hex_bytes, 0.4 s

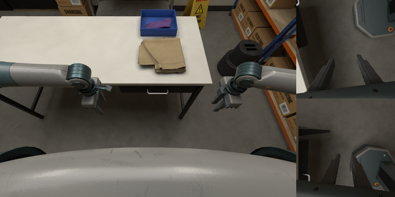R 340 645 286, 0 100 0, 0 0 -100, 30. L -234 648 286, 0 100 1, 0 1 -100, 61. Base. Head 0 63. Camera 1558, 0 89 45, 100 0 0

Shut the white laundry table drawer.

done
